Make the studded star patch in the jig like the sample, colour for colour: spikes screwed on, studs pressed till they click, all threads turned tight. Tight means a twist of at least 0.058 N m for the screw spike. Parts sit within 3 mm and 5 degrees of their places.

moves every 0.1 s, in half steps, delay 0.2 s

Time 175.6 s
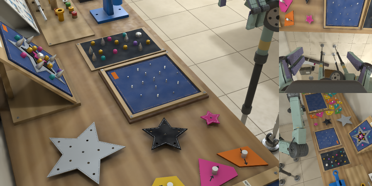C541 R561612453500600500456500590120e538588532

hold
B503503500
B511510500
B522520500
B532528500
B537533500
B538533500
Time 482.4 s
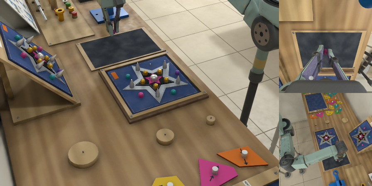C541 R475655513499600500591501542012e556611549

R582492406
R582498406
R576504414
R566510427
R548514445
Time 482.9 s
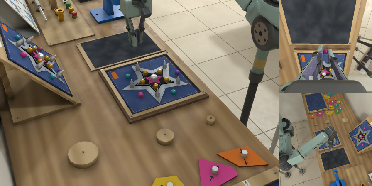C541 R496652489499600501591500542012e561604550

R532518463
R515512481
hold
hold
hold
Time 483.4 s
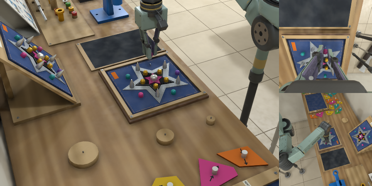C541 R505655478500600500591500542012e561603549

R500516500
R498530501
R498534501
R500528500
R502520499
R500514500
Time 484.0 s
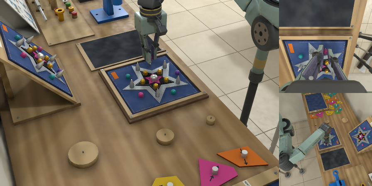C541 R505660479500600500591500542012e560605550

R498512501
R500512500
hold
hold
R500504500500500500510
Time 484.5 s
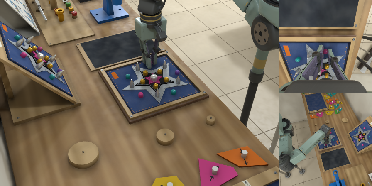C541 R505664479500600500591500542012e560607550

R500504500500500500507
hold
hold
R500492500
R500478500
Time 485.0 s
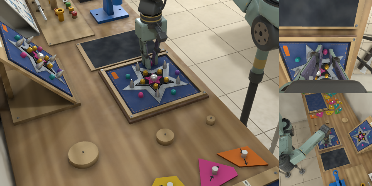C541 R505665479500600500591500542019e560607551

R500476500500500500481
R500488500
hold
hold
hold
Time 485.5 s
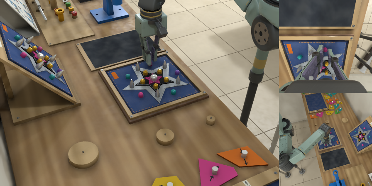C541 R505661479500600500591500542009e560606550

hold
R497502499
R495506497
R495512497
R497518499
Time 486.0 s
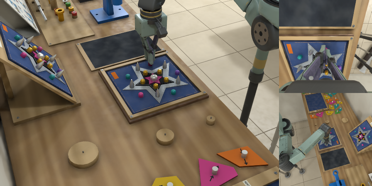C541 R505661478500600500591500542000e560606550

R500520500
R500530500
R500532500
hold
hold
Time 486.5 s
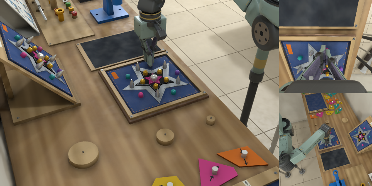C541 R504663478499600500591501542000e559607550

R498506501
R498478501e505482494
R498452501
R504432501500500500540
R513426500500500500540
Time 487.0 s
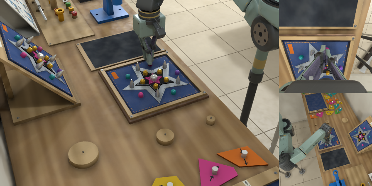C541 R504660478500600500591500542000e559605549

R523424501500500500540
R536430501500500500540e512496505
R543440504500500500540e509508508
R545454503499500498540e515502508
R543468504501500497533
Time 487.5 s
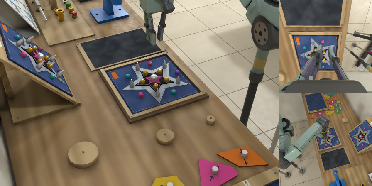C541 R510640478499600500591501542023e563599549

R534480502
R523488501
R511496501
hold
hold
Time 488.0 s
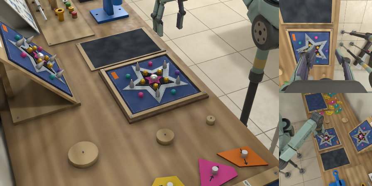C541 R519633479500600500591500542060e568599550

R500500500
hold
hold
hold
hold
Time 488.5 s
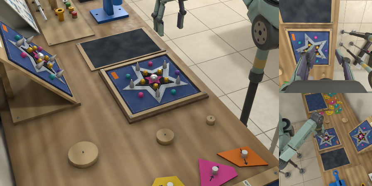C541 R519633479500600500591500542060e568599550

hold
hold
hold
hold
hold
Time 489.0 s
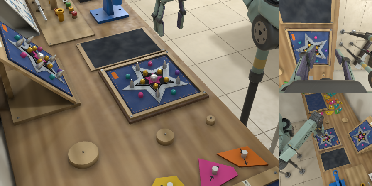C541 R519633479500600500591500542060e568599550

done
